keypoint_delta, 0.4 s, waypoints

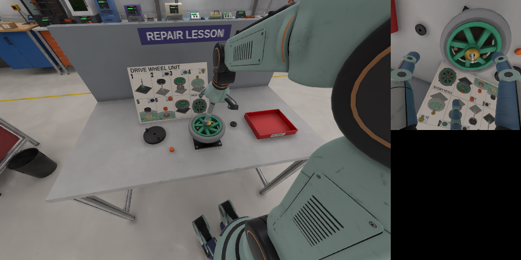R 76 375 463, -7 95 30, -99 -2 -14, 142, tips 0 -82 146, 71 41 147, -71 41 147. Base. Camera 556, 0 75 66, 100 0 0

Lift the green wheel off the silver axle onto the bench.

R436512514517508382518518475t500500500i500500500m500500500
